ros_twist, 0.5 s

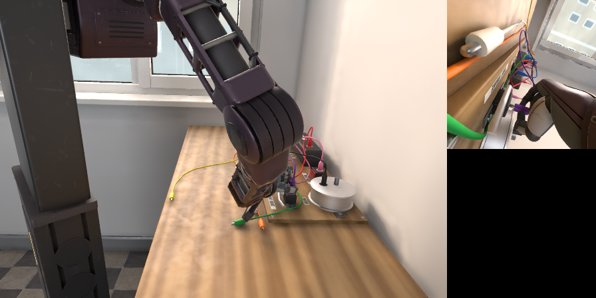R 411 -242 60, 83 -44 -35, 53 82 21, 0, tips 12 30 90, 15 47 91, 5 37 53, -8 35 47, -18 35 43. Base. Camera -185 -641 420, 60 71 -36, 77 -64 3

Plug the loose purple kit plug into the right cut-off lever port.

twist: {linear: {x: -0.001, y: 0.000, z: -0.009}, angular: {x: 0.00, y: 0.02, z: 0.00}}
gripper: {position: 0.000}
thumb: {thumb_x: 0.000, thumb_y: 0.000, thumb_z: 0.000}
index: {index_x: 0.000, index_y: 0.000, index_z: 0.000}
middle: {middle_x: 0.000, middle_y: 0.000, middle_z: 0.000}
ring: {ring_x: 0.000, ring_y: 0.000, ring_z: 0.000}
little: {little_x: 0.000, little_y: 0.000, little_z: 0.000}
cmd_vel: {linear: {x: 0.000, y: 0.000}, angular: {z: 0.000}}
